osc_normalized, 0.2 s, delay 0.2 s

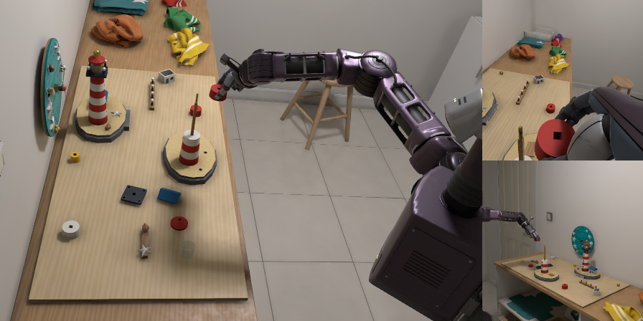R 680 -225 310, 45 20 -87, 41 -91 0, 40, tips 12 12 104, 20 64 105, 5 64 105, -9 36 47, -18 35 43. Base. Camera 115 755 1032, 33 -70 -64, -82 -54 17

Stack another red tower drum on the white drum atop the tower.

[0.005, 0.001, 0.003, -0.006, -0.004, -0.014, 0.38, 0.000, 0.000, 0.000, 0.000, 0.000, 0.000, 0.000, 0.000, 0.000, 0.000, 0.000, 0.000, 0.000, 0.000, 0.000, 0.000, 0.000, 0.000]
